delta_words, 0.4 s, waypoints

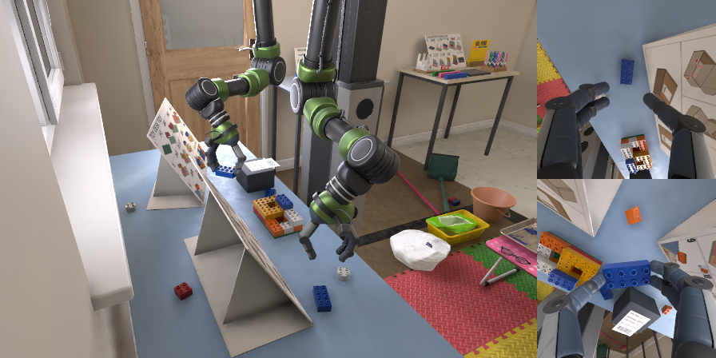R -127 500 1003, 0 100 1, -90 -1 43, 58, tips 0 -36 145, 12 38 147, -12 38 147. L 132 513 618, 0 100 0, -100 0 -7, 46, tips 0 32 145, 12 -31 146, -12 -31 146. Base. Camera 660, 0 47 88, 100 -1 0

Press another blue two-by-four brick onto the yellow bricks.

R right 115 down 46 away 15 tipnear 2 ccw 41 tipleft 1 close 14t500524494i500480497m500480497 L right 0 open 1t500500500i500500500m500500500
